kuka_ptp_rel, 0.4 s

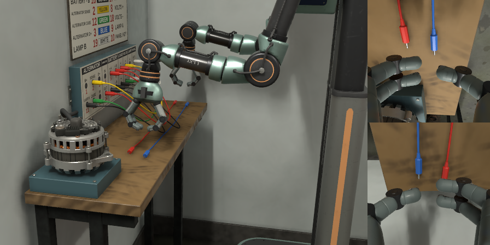R joints 10 6 93 -1 -97 -6, 493 -304 87, 10 -12 -99, 99 9 9, 18, tips 0 -18 130, 12 17 131, -12 17 131. L joints 10 4 92 -5 -97 -7, 488 297 80, 7 16 -99, -99 10 -6, 18, tips 0 18 129, 12 -16 131, -12 -17 130. Torso joints 819. Base. Camera 113 1509 501, 20 -93 -30, -98 -21 1

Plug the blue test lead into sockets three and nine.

R: PTP_REL {A1 -1.48, A2 -0.29, A3 -2.35, A4 -1.65, A5 2.29, A6 4.68}
L: PTP_REL {A1 -1.15, A2 0.43, A3 -1.68, A4 0.31, A5 2.36, A6 5.92}
L: GRIP(17.7)
